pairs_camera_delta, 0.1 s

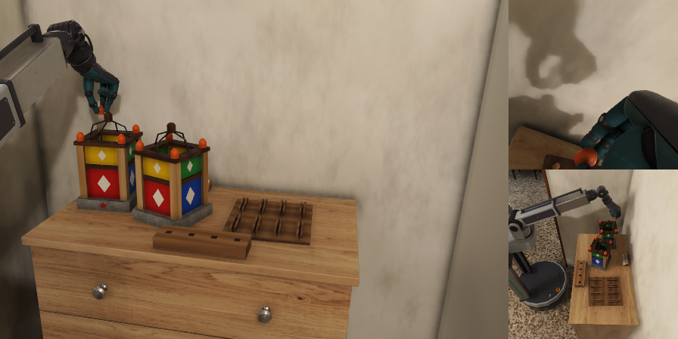R -433 -173 1340, -4 94 33, 47 -27 84, 12, tips 15 34 121, 24 62 122, 6 61 123, -8 29 64, -17 31 57. Base. Camera 1492, 3 -95 -33

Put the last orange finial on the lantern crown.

position x=-14 y=+23 z=+11 rotation rx=+0.1 ry=-0.1 rz=+0.2 grip=-12 thumb thumb_x=+1 thumb_y=+14 thumb_z=-5 index index_x=-1 index_y=-6 index_z=-1 middle middle_x=+0 middle_y=-6 middle_z=-2 ring ring_x=+0 ring_y=+0 ring_z=-1 little little_x=+1 little_y=+0 little_z=+0 | base forward=+0 left=+0 turn_left=+0.0
